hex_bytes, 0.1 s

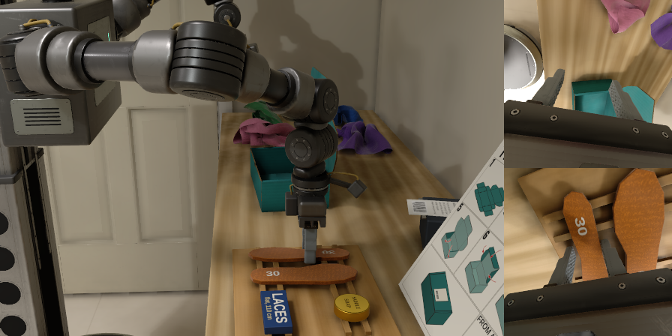R 101 510 956, 0 100 0, -1 0 -100, 40. L -16 336 1546, 24 97 2, 97 -24 -8, 70. Base. Camera 538, 0 34 94, 100 1 0

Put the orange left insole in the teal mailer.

8038007B0800800800AC78008008008008008005CE800800800
